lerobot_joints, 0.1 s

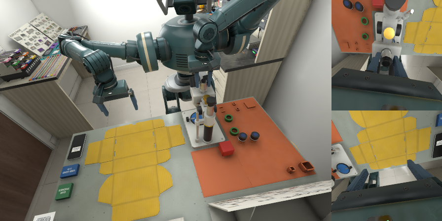R joints 1 109 16 123 -65 93 -144, 320 -358 246, 0 0 -100, 0 -100 0, 110. L joints 144 10 -109 116 -43 67 74, 280 -11 256, 2 1 -100, -19 -98 -1, 36. Torso joints 402. Base. Camera 775 -187 667, -69 0 -73, 15 98 -14
{"right_j1.pos": 0.8, "right_j2.pos": 109.0, "right_j3.pos": 15.7, "right_j4.pos": 123.1, "right_j5.pos": -65.2, "right_j6.pos": 92.7, "right_j7.pos": -143.8, "right_grip.pos": 100, "left_j1.pos": 143.7, "left_j2.pos": 10.5, "left_j3.pos": -109.5, "left_j4.pos": 115.8, "left_j5.pos": -42.6, "left_j6.pos": 66.8, "left_j7.pos": 74.5, "left_grip.pos": 33, "t1.pos": 402.5, "forward.pos": 0.0, "left.pos": 0.0, "turn_left.pos": 0.0}

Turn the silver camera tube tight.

{"right_j1.pos": 0.9, "right_j2.pos": 108.8, "right_j3.pos": 15.6, "right_j4.pos": 123.2, "right_j5.pos": -65.3, "right_j6.pos": 92.7, "right_j7.pos": -143.7, "right_grip.pos": 100, "left_j1.pos": 150.0, "left_j2.pos": 8.0, "left_j3.pos": -115.1, "left_j4.pos": 115.8, "left_j5.pos": -35.6, "left_j6.pos": 62.2, "left_j7.pos": 96.7, "left_grip.pos": 33, "t1.pos": 402.8, "forward.pos": 0.0, "left.pos": 0.0, "turn_left.pos": 0.0}
